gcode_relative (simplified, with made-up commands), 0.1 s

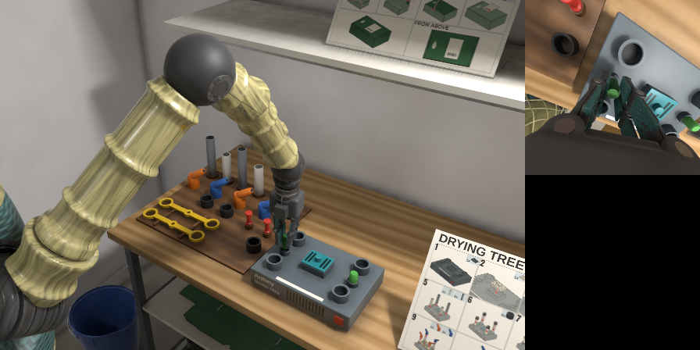R 694 -396 120, 0 0 -100, 19 -98 0, 18. Camera -209 -933 988, 70 47 -54, 56 -83 0

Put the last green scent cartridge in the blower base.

G91 G1 X0.3 Y0.9 Z-2.0 A0.0 B0.0 C0.0 S8.6
